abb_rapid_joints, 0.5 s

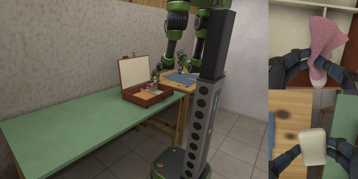R joints 40 1 109 -25 -78 -142, 385 -535 202, -1 0 -100, -18 98 0, 41, tips 0 -29 145, 12 29 146, -12 30 146. L joints -51 29 53 -39 -58 -115, 514 -208 112, 7 0 -100, 100 0 7, 3, tips 0 10 142, 12 -10 144, -12 -10 144. Torso joints 780. Base. Camera -458 1186 665, 63 -69 -35, -73 -68 2
T_ROB_R: MoveAbsJ [39.8,1.0,108.6,-25.2,-78.1,-141.9], vmax, fine, tool0;
T_ROB_R: g_MoveTo 41.0;
T_ROB_R: Set_thumb [0.0,-28.7,145.0];
T_ROB_R: Set_index [11.5,29.3,146.2];
T_ROB_R: Set_middle [-11.5,29.6,146.3];
T_ROB_L: MoveAbsJ [-51.0,29.2,53.3,-39.4,-58.3,-114.8], vmax, fine, tool0;
T_ROB_L: g_MoveTo 3.1;
T_ROB_L: Set_thumb [0.0,9.9,141.8];
T_ROB_L: Set_index [11.5,-10.2,144.2];
T_ROB_L: Set_middle [-11.5,-10.3,144.2];
Set_torso [779.6];
Set_base [0.0,0.0,0.0];

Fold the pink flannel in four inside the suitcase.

T_ROB_R: g_MoveTo 26.2;
T_ROB_R: Set_thumb [0.0,-17.6,142.0];
T_ROB_R: Set_index [11.5,19.5,143.7];
T_ROB_R: Set_middle [-11.5,19.9,144.4];
T_ROB_L: MoveAbsJ [-55.0,24.7,56.5,-44.5,-59.2,-108.4], vmax, fine, tool0;
T_ROB_L: g_MoveTo 0.0;
T_ROB_L: Set_thumb [0.0,-12.9,128.8];
T_ROB_L: Set_index [11.5,7.8,136.0];
T_ROB_L: Set_middle [-11.5,8.0,135.1];
Set_base [0.1,-0.1,0.0];
